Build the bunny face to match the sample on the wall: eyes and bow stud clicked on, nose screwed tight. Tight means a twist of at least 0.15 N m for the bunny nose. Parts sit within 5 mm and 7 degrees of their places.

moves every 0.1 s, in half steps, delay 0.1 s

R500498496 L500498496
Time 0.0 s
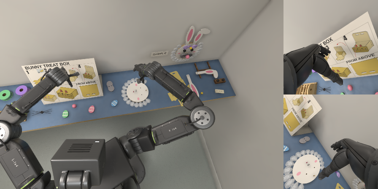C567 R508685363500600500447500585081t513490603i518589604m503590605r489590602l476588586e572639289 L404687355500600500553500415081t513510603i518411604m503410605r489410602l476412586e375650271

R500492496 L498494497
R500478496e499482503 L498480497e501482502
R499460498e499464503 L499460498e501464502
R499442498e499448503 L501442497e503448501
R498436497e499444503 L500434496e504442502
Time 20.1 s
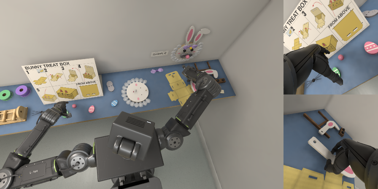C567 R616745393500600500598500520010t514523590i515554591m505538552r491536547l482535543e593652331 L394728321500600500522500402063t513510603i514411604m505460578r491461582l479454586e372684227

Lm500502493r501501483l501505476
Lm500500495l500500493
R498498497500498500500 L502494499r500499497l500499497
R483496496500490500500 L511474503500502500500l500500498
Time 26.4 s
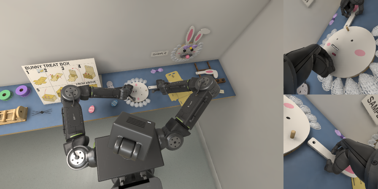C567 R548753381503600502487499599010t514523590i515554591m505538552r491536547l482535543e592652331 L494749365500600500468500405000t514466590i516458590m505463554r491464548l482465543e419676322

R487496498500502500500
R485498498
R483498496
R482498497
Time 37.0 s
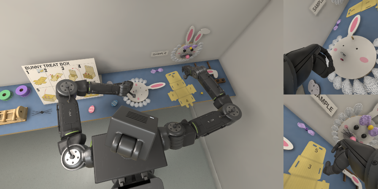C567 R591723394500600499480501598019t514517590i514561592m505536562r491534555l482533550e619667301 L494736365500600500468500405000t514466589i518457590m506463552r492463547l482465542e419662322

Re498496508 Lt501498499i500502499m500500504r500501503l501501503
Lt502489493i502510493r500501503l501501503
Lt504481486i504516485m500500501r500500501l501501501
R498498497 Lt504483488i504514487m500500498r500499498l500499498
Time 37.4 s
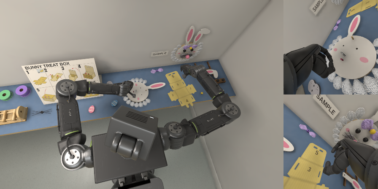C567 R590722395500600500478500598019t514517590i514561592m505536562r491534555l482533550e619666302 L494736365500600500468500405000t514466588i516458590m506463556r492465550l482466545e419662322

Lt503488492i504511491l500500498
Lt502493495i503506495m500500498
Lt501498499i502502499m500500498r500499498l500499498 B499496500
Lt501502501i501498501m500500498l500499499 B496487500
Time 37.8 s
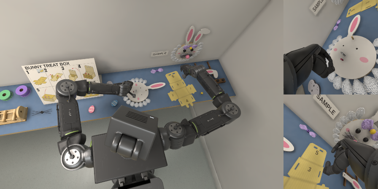C567 R590722395500600500478500598019t514517590i514561592m505536562r491534555l482533550e619666302 L494736365500600500468500405000t514466588i516458590m506463554r492464547l482466543e419662322

Lm500499500r499500500l500499500 B492476500
Lm500500502r500501502l500501502 B489466500
Lt501494496i501506496m500500504r500502503l501501503 B486457500
Lt503485490i503514489 B484450500
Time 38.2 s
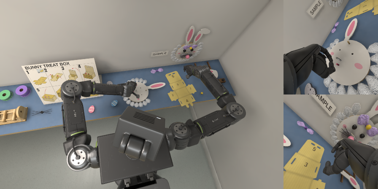C567 R598722394500600500478500598019t514517590i514561592m505536562r491534555l482533550e628666301 L502736364501600500468500405000t515467589i517456591m506462553r491464547l482465543e428662322

Lt504480484i503518483m500500501l500500501 B482445500
Lt503484488i500513490m500500498r500499498l500500498 B482443500
Lt503488492i502510492r500499498 B482442500
Lt503493496i502506496m500500498l500499498 B482444500
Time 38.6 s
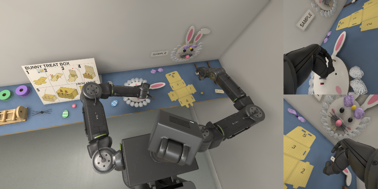C567 R623722392500600500478500598019t514517590i514561592m505536562r491534555l482533550e651666299 L527736362500600500468500405000t513465588i517458589m506463555r492465549l482466544e452662320

Lt502498499i501502499m500500498r500499498l500499498 B483448500
Lt502503501i501498501m500500498 B485455500
Lm500500499r499500500l500500501 B488463500
Lm500500502r500501502l501501502 B491473500
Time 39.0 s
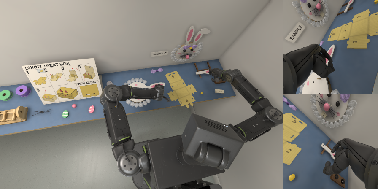C567 R648723390500600500478500598019t514517590i514561592m505536562r491534555l482533550e678666297 L552736360500600500468500405000t514466588i517457590m506463552r492463546l482465541e478662317

Lt501499499i501501499m500500504r500501503l501501503 B495483500
Lt502489493i502511492r500501503l501501503
Lt504480486i504518485r500500501l500500501
Lt499503503i499497503m499501507r500502506l500501506
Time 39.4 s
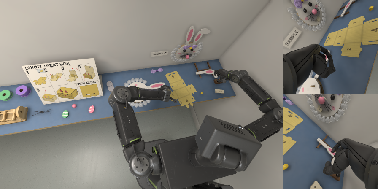C567 R654722389500600500478500598019t514517590i514561592m505536562r491534555l482533550e683666297 L558736359500600500468500405000t515466588i517457589m506463555r492465549l482466544e482662317

Lt500502503
Lt500501502i500497502r500501505
Lt501501499i501500499l500500501
Lt502490493i502510492m500500498r500499499l500500498
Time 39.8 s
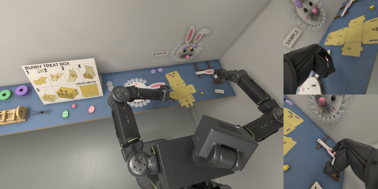C567 R654722389500600500478500598019t514517590i514561592m505536562r491534555l482533550e683666296 L558736359500600500468500405000t514467590i516455592m505464562r492466555l482467550e483662317

Lt503482486i504517485r500500497
Lt503481486i504517485m501500497l501500498
L498498497t503486491i504512491m500500497r500500498l501499498
Lt502491494i503508494m500500497r500500498l501499498
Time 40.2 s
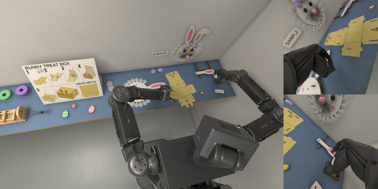C567 R653722389500600500478500598019t514517590i514561592m505536562r491534555l482533550e683666296 L557736359500600500468500405000t514465588i516457589m505464560r492466553l482467548e483662317

Lt501496497i502504497r500500498
Lt500501500i501499500m500500497r500500498l500500498
Lt500504501i500497501r500500498l500500498
R497502507t499498500i500503500 L490498499i498497502m500500498r500500498
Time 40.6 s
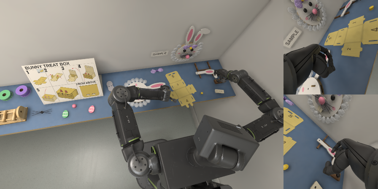C567 R654722389500600500478500598019t514517590i514561592m505536562r491534555l482533550e683666296 L558736359500600500468500405000t515466588i519457590m505464556r492466550l482466545e483662317

R496514528 L465498501t500501501i499500501m500499500r500499499
R496528559i500502500 L437498504t502490495i502510494r500499500l500500501
R493542587500502500500 L405498507t503481488i504517486l500500501
R493552606 L384498511t504481486i505517485m500500499r499499499l500499499e416484460
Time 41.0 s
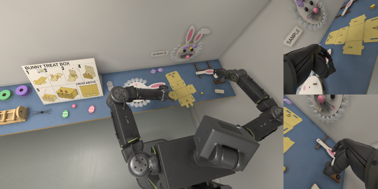C567 R654724393500600500478500598022t513515590i514564592m505536562r491534555l482533550e681668300 L554736359500600500468500405000t515467588i516457590m505463555r492465549l482466545e479662315

R491558614 L373496511t503485490i504513490m500500498r500499498e415478454
R493560610 L368496511t502489493i503510493e416476449
R494558593503502498500 L368496511t501494497i502505497m500500498r500499498l500499498e422478447
R496552569 L368496511t500499500i501501500m500500498r500499498
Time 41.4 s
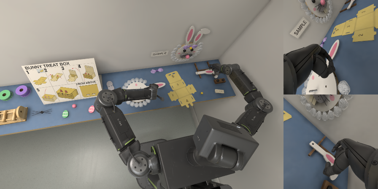C567 R652733410499600499479501598023t513515590i514564592m505536562r491534556l482533550e670676315 L535736361500600500468500405000t515466588i516457590m505463554r492464548l482465544e466659308

R495536541 L367496510t500502501i500499501m500499498
L367496510m500500501r500500501l500501501
R499506506501502497500 L370496510m500500503r500501503l501501502e442492442
L377496511t501494497i501506497m500501504r500501504l501502503e449498445
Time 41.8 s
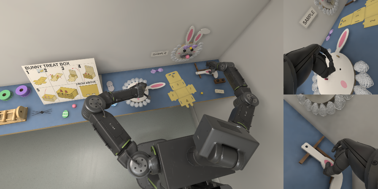C567 R652740419499600500479500598023t513515590i514564592m505536562r491534556l482533550e660680324 L512735363500600500468500405000t515468589i517456591m505463553r492464547l482465543e452656296

L390496509t502485491i502514490e458506451
L410496507t504479484i504518483m500500501r499500500l500500501e465514458
L441498504t503483488i502515488m500500498r499500498l500500498
Lt503487491i502511491
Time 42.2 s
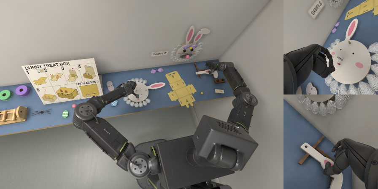C567 R652740419500600500480500598023t513515590i514564592m505536562r491534556l482533550e660681324 L496735364500600500468500405000t514465588i517458590m505463556r492465550l482466545e446657289

Lt502492495i502507495m500500498r500499498l500499498
Lt502497498i502503498m500500498r500499498l500499498
Lt501502500i500498500m500500498r500499498
Lm500499499r500500499l500499500
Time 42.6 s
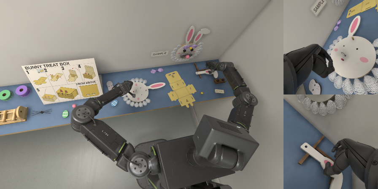C567 R652740419500600500480500598023t513515590i514564592m505536562r491534556l482533550e660680324 L494735365500600500468500405000t514466589i517458590m505463553r491464547l482465542e445658288

Li499498500m500500502r500501502l500500502
Lt500499500i500501500m500500503r500501503l501501503
L501500497t502490495i502510494m500500504r500501503
Lt504482488i504517487m500500502
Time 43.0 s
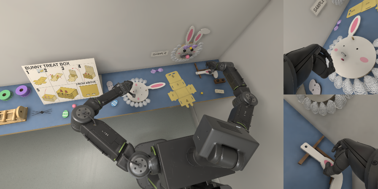C567 R652740419500600500480500598023t513515590i514564592m505536562r491534556l482533550e660680324 L493735365500600500468500405000t514467589i517456590m505463554r491465549l482466544e445658288

Lt504481486i504518485m500500499r500499499l500500499
Lt503485490i504514489m500500498r500499498
Lt502490493i503509493m500500498l500500498
Lt501495496i501505496m500500498r500499498l500499498
Lt501500499i501500499m500500498r500499498
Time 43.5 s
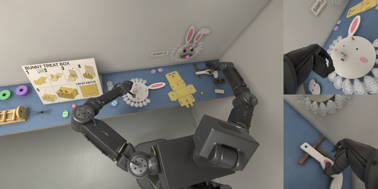C567 R652740419500600500480500598023t513515590i514564592m505536562r491534556l482533550e660680324 L494735365500600500468500405000t514465588i516458590m505463554r492464548l482466543e446658288

Lt501502501i501498501m500499498
R496500498 Lt500502501i500498501m500500501r500501501l500500501
R495504496 Lm500500503r500501502l501501502
R493510497 Lt501494497i501506497m500501504r500501503l501501503
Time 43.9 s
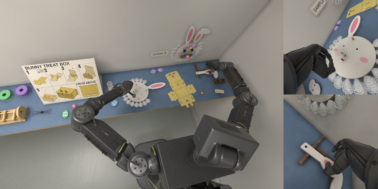C567 R652740419500600500480500598023t513515590i514564592m505536562r491534556l482533550e660680324 L494735365500600500468500405000t514467589i517456591m505463553r492464548l482465543e446658288

R492512495 Lt503485491i503514490
R492512495 Lt504479484i504519483m500500501l500500501
R492512495 Lt504483488i502514488m500500498r500499498l500499498
R492512495 Lt503488491i503511491
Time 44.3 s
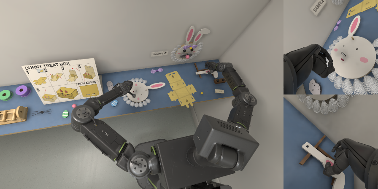C567 R651742419500600500480500598023t513515590i514564592m505536562r491534556l482533550e660681324 L494735365500600500468500405000t513465588i517458590m505463556r492465550l482466545e446658288

R493514497501500502500 Lt503492495i503507495m500500498
R493514497 Lt502498498i502502498m500500498r500499498l500499498
R495514496 Lt501502501i500498501m500500498
R495512496 Li501498501m500499499r500500499l500500501
